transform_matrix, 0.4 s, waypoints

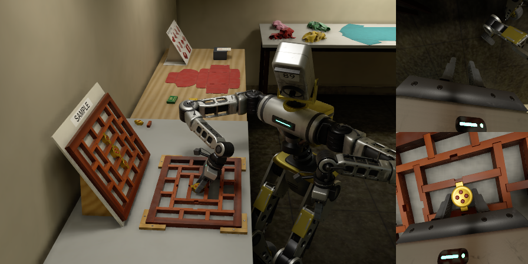R 437 -153 21, 35 -35 -87, -71 -71 0, 46. L 289 321 97, 0 0 -100, -92 -40 0, 29. Base. Camera 1312 918 1028, -56 -68 -48, -77 64 -2
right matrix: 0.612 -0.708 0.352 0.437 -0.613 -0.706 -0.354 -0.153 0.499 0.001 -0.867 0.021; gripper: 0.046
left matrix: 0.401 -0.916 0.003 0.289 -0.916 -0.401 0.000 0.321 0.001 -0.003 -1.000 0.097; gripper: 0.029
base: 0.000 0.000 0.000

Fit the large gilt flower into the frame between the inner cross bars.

right matrix: 0.607 -0.714 0.349 0.437 -0.618 -0.700 -0.357 -0.153 0.499 0.001 -0.866 0.019; gripper: 0.060
left matrix: 0.401 -0.916 0.003 0.289 -0.916 -0.401 0.000 0.321 0.001 -0.002 -1.000 0.097
